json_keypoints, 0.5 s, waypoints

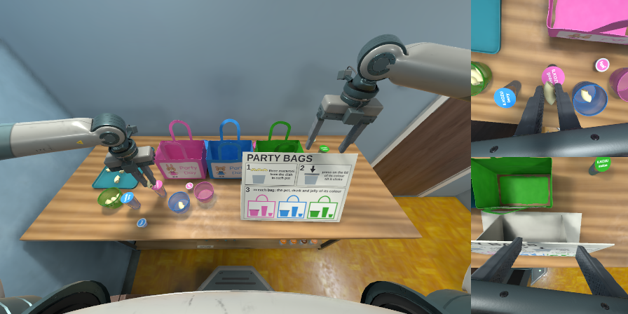R 501 -296 290, 0 0 -100, -14 -99 0, 96. L 462 337 132, 0 1 -100, 25 -97 -1, 20. Base. Head 0 49. Camera 133 0 658, 66 0 -75, 0 -100 0
{"right": {"points": [500.7, -295.8, 410.1, 509.6, -238.4, 290.1, 493.0, -353.4, 290.1]}, "left": {"points": [462.7, 336.8, 251.6, 467.5, 318.1, 131.5, 457.4, 356.9, 131.7]}, "base": [0.0, 0.0, 0.000], "head": [0.001, 0.849]}

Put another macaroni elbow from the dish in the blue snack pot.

{"right": {"points": [500.9, -296.5, 409.8, 509.7, -239.0, 289.8, 493.2, -354.0, 289.7]}, "left": {"points": [419.7, 241.6, 222.6, 425.2, 224.8, 102.5, 411.9, 258.5, 102.6]}, "base": [0.0, -0.1, 0.000]}
